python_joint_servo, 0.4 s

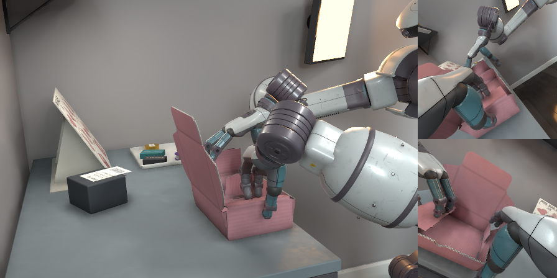R joints 108 29 -66 116 36 -91 70, 756 49 941, 20 10 -97, 97 9 21, 119, tips 21 -24 146, 30 139 148, 5 139 149. L joints 89 48 -31 91 107 -86 -51, 757 250 930, 4 -26 -96, -8 96 -26, 52, tips 22 -21 154, 30 -93 154, 6 -94 154. Torso joints 289. Base. Camera 1026 1145 1283, -18 -96 -22, -98 19 -5
right.servo_j([1.888, 0.500, -1.147, 2.033, 0.628, -1.591, 1.216])
right.gripper.move(0.119)
right.move_thumb(0.021, -0.024, 0.146)
right.move_index(0.030, 0.139, 0.148)
right.move_middle(0.005, 0.139, 0.149)
left.servo_j([1.557, 0.839, -0.548, 1.591, 1.874, -1.501, -0.895])
left.gripper.move(0.052)
left.move_thumb(0.022, -0.021, 0.154)
left.move_index(0.030, -0.093, 0.154)
left.move_middle(0.006, -0.094, 0.154)
torso.move(0.289)
base.move(0.000, 0.000, 0.000)

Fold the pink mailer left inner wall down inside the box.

right.servo_j([1.882, 0.495, -1.149, 2.007, 0.621, -1.573, 1.205])
right.move_middle(0.006, 0.139, 0.149)
left.servo_j([1.558, 0.838, -0.557, 1.586, 1.866, -1.507, -0.895])
left.gripper.move(0.051)
left.move_middle(0.006, -0.092, 0.155)
